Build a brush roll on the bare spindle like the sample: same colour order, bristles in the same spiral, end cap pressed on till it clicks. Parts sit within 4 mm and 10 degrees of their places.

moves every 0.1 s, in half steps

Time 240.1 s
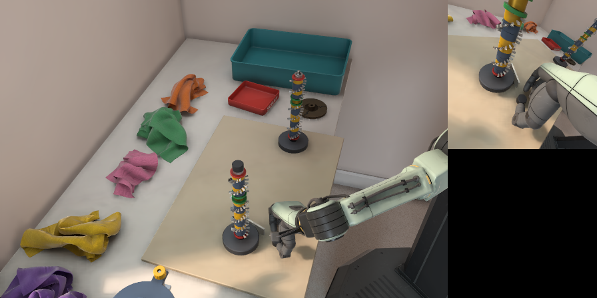C542 R525729417482598497482500598021t522528629i522585630m508552590r487548580e624660422

R501516504
R502514502
R500508500
hold
hold
hold
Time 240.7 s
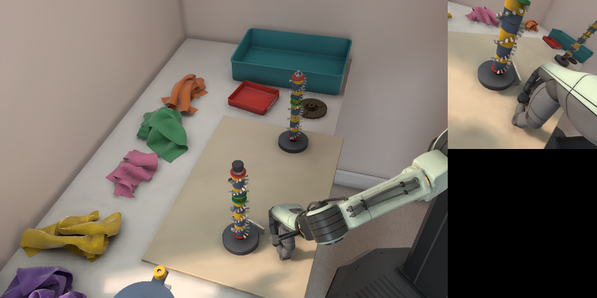C542 R525732418482598497482500598021t522528629i522585630m508552590r487548580e624660422

Rt500503500i500497500
Rt500505500i500496500
Ri500495500
Ri500496500
Ri500496500
Rt500501500i500495500
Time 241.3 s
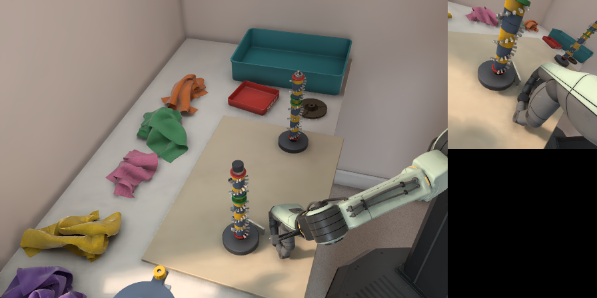C542 R525732418482598497482500598014t522533629i523579630m508552590r487548580e624660422

Rt500502500
Rt500503500i500495500
Rt500501499i500498499
Rt501505497i501495497m500500497r500500497
Rt501510496i502491495m500500496r500500496
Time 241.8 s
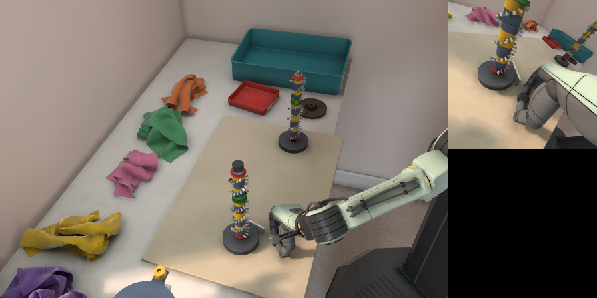C542 R525732418482598497482500598011t522534628i524575630m508552589r487548579e624660422

Rt501511496i502490495
R500492500t501511497i502489496m500500496r500500496
R500476500m500500496
R501456506m500500496r500500497
R506440519500502500500i502489495m500500496r500501497
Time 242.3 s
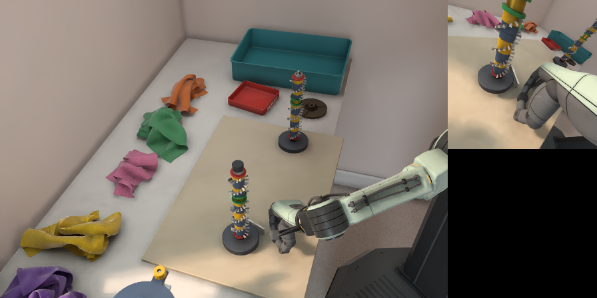C542 R525729418481598497482500598009t522536628i524575630m508553583r487549574e625660422

R509430538500504500500
R515426558t501511496m500500496r500501497
R519430573500500498500
R522436580m500501497r500501497
R524440582
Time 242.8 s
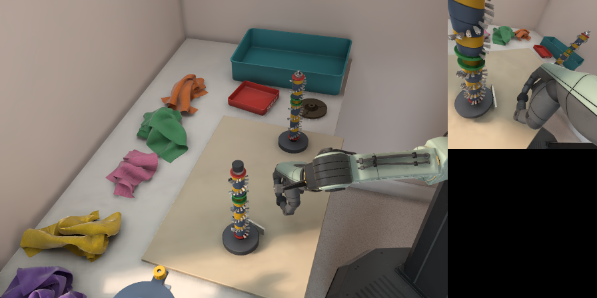C542 R529708435482598496483500599009t522536628i524575631m508553577r487550569e633660426

R524442582502500498500
R525440584r500501499
R526440582
R528438580
R528436578
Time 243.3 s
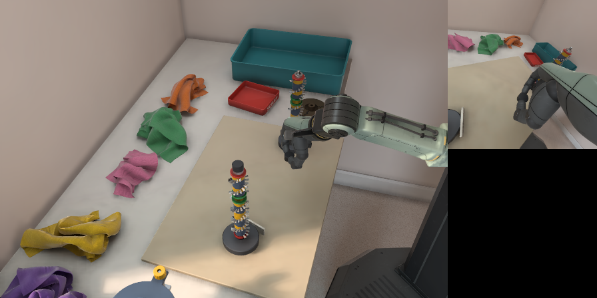C542 R536693455483598496482501598009t522536628i524575631m508554576r487551567e638660425

R528432576502500500500
R527430572
R529428570
R529430570502500502500
R531436575
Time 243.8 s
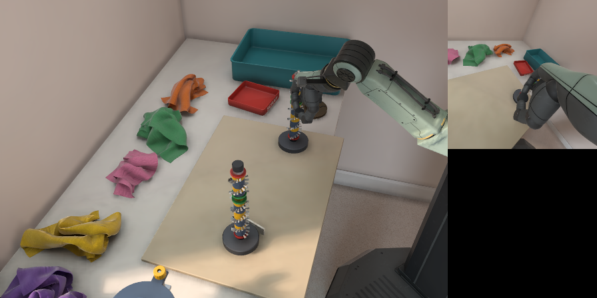C542 R543673476482598496482500598009t522536628i524575631m508554576r487551567e634660425

R530442583
R527452588502498500500
R524466592
R523482590
R518496579
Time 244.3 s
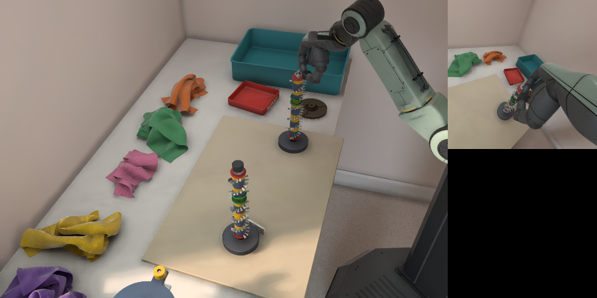C542 R551660502481598496480500598009t522536628i524575631m508554576r487551567e624660433

R510502560
R505506539502502498500
R501504520
R501502506
R500502502
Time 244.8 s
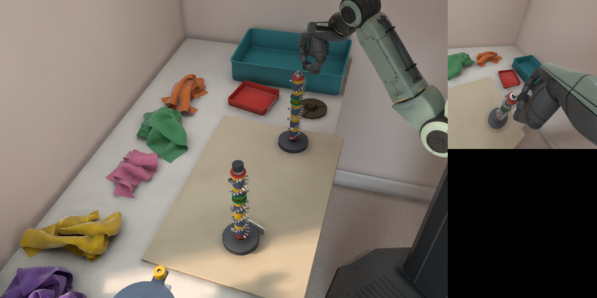C542 R553661512482598497481500598009t522536628i524575631m508554576r487551567e621659437

hold
R500500500
hold
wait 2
R496500501
R492500503
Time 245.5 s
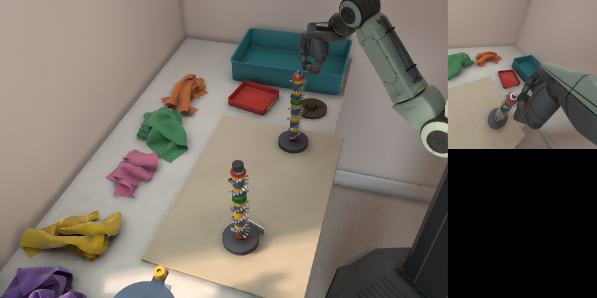C542 R553661512482598497481499598009t522536628i524575631m508554576r487551567e621659437

R490500503
R488500502
R488500502
R490500503502500500500
R490500501
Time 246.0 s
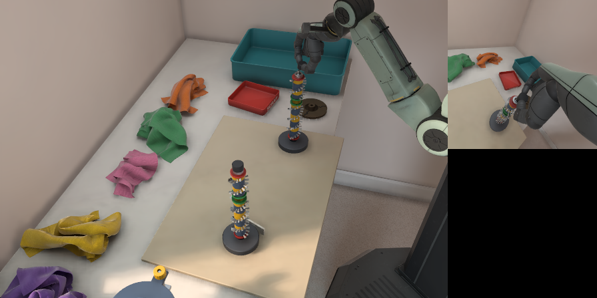C542 R549661513482598498481499598009t522536628i524575631m508554576r487551567e619658439

R490502501
R492506503
R496508501
R498508500
R500510500
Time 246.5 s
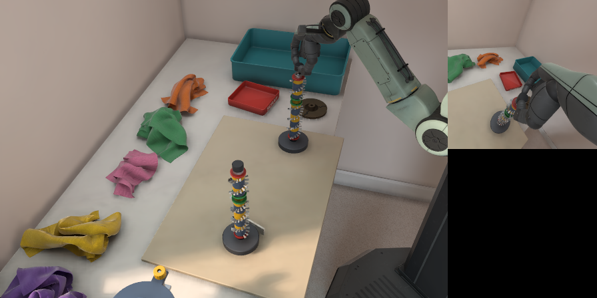C542 R548663514482598498481499598009t522536628i524575631m508554576r487551567e619658439

R500510500
R500510500
R500510500
hold
R500502500
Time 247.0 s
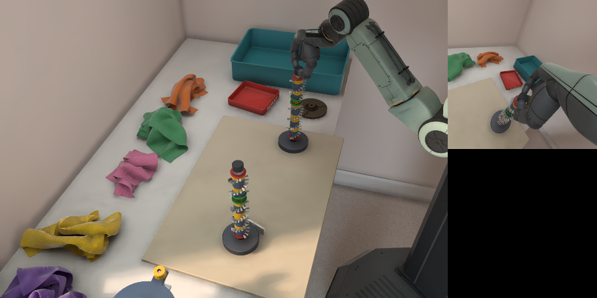C542 R548665514482598498481499598009t522536628i524575631m508554576r487551567e620659438

hold
hold
Rt501508497i501491496
R500502500t500503499i500496499
Rt500499500i501500500
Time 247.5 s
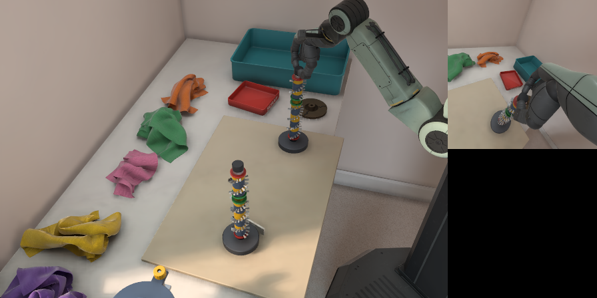C542 R548665514482598498481498598010t523536629i524575631m508554576r487551567e620659437

Ri500501500
R500500500t500499500
Rt500499500i500501500
R500494500t500497500i500502500
R500490500t500494501i499506499m500499503r500499503
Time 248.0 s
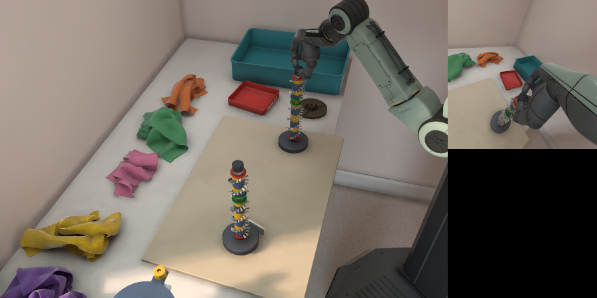C542 R548665514482598498481498598014t522533629i524578631m508554576r487551567e620659438

R500486500t500495500m500500507r500499506
R500484502t500499500i499503500m500500507r500499506
R500488502m500500507r500499507
R500492502m500499506r500499506
Rm500499505r500499505
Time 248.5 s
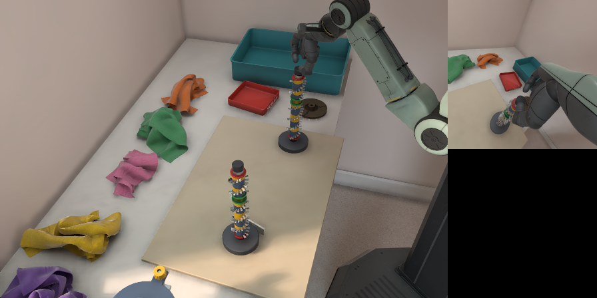C542 R547661514482598498481498598018t522530629i523582631m508552587r487549578e618658439

Rm500500503r500499503
Rm500500502
hold
Rt500502500i500498500
Rt500505500i501495500
hold
Ri501495500
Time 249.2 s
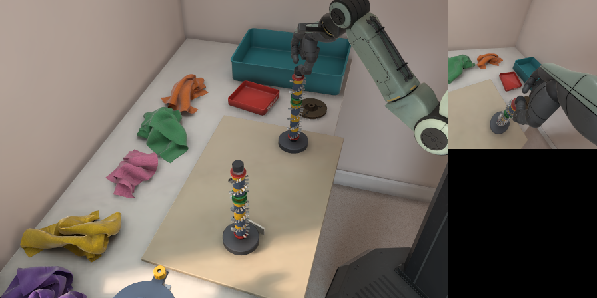C542 R547662514482598498481498598011t522535629i524578631m508552590r487548580e618658439

Rt500502500i500495500
Ri500495500
Rt500502500i500495500
Rt500503500i501495500
Rt500503500i501495500
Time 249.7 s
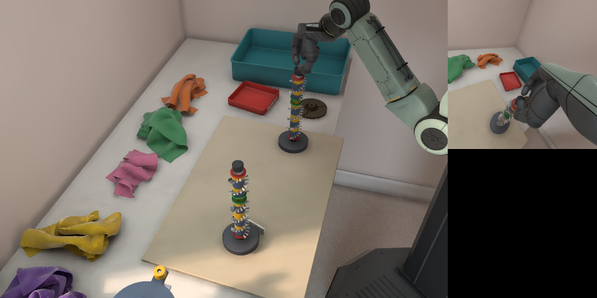C542 R547662514482598498481498598004t523538629i524570631m508552590r487548580e618658439

Rt500503500i501495500
Rt499504500i500495500
Rt500504500i500495500
Rt500505500i500496500
R500502500t500505500
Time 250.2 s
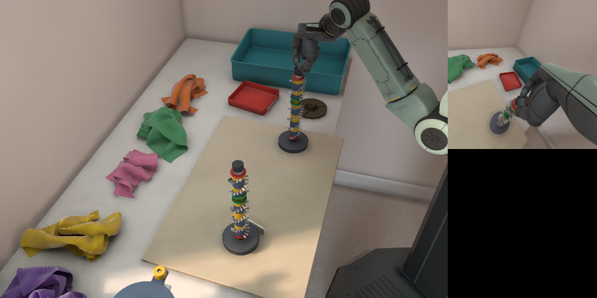C542 R547662514482598498481498598000t522544629i525563631m508552590r487548580e618658439

R500508500t500505500
R502512500t500505500
R502514500t500500499i500499499
R500520500t501506496i502492495m500500498r500500499
R500524500t503516490i504483489m500500496r500500497
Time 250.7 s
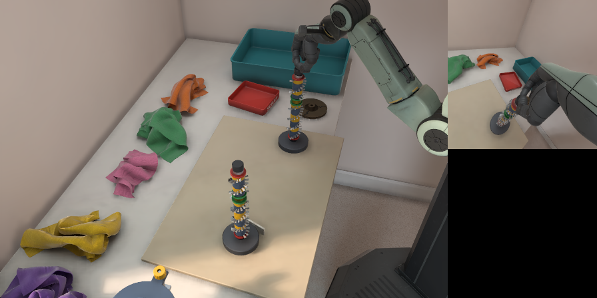C542 R548663514481598499481498598000t523548626i526562629m508552589r487548579e619658439

R500528498t504525484i505476482r500500496
R498530500m500500496
Ri505477484m500500496r500500497
Rm500500496r500500497
Rm500500496r500500497
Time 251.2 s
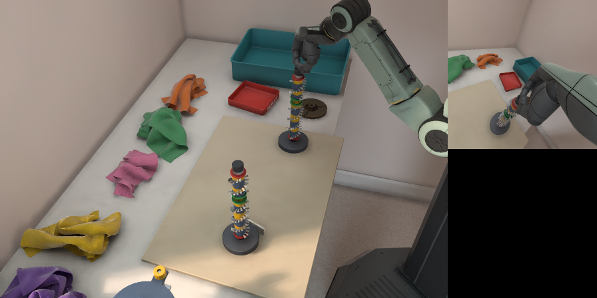C542 R548663514481598499481497598000t522549626i526561628m508552582r487548574e620658438

Rm500500496r500501497
R498526498t505524487i505478485r500501497
R500510500t504513503i501489503m500500501r500500501
R506488501t500478523i495528523m500501505r500499505
R522466503t496445521i493560519m500500507r500499507
